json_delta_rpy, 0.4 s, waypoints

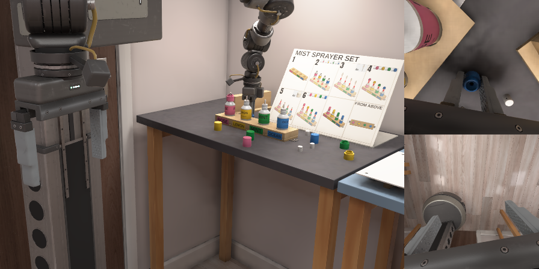R 431 -463 231, 0 0 -100, 0 -100 0, 110. L 190 661 15, 0 0 -100, -22 98 0, 27. Base. Camera 880 -860 447, -49 82 -29, 86 51 1

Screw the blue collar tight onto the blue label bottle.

{"right": {"position": {"x": 0.2, "y": 0.4, "z": 0.0}}, "left": {"position": {"x": 4.2, "y": -4.0, "z": 33.9}, "rotation": {"roll": -0.2, "pitch": 0.1, "yaw": 7.9}, "grip": 0.00}, "base": {"forward": -0.2, "left": 0.0, "turn_left": 0.0}}
